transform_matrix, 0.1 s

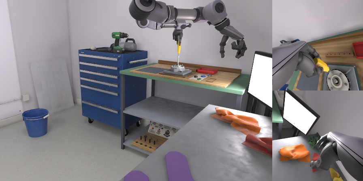R 380 -400 1120, 0 0 -100, 98 -18 0, 53, tips 15 13 124, 24 81 125, 5 81 126, -11 40 66, -27 38 59. L 440 459 1105, 4 -2 -100, -20 -98 1, 21, tips 15 -25 124, 22 -61 125, 5 -62 124, -12 -43 55, -28 -40 51. Base. Camera -215 -1330 1243, 15 95 -29, 99 -15 1
right matrix: 0.176 0.984 0.000 0.380 0.984 -0.176 -0.001 -0.400 -0.001 0.000 -1.000 1.120; gripper: 0.053; thumb: 0.015 0.013 0.124; index: 0.024 0.081 0.125; middle: 0.005 0.081 0.126; ring: -0.011 0.040 0.066; little: -0.027 0.038 0.059
left matrix: 0.980 -0.196 0.041 0.440 -0.195 -0.981 -0.020 0.459 0.044 0.012 -0.999 1.105; gripper: 0.021; thumb: 0.015 -0.025 0.124; index: 0.022 -0.061 0.125; middle: 0.005 -0.062 0.124; ring: -0.012 -0.043 0.055; little: -0.028 -0.040 0.051
base: 0.000 0.000 0.000

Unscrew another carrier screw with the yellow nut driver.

right matrix: 0.175 0.985 -0.001 0.380 0.985 -0.175 0.001 -0.401 0.001 -0.001 -1.000 1.121; thumb: 0.015 0.012 0.124
left matrix: 0.941 0.337 0.034 0.439 0.337 -0.941 0.007 0.458 0.034 0.005 -0.999 1.102; gripper: 0.007; thumb: 0.020 -0.064 0.108; index: 0.020 -0.042 0.117; middle: 0.005 -0.041 0.113; little: -0.027 -0.040 0.051
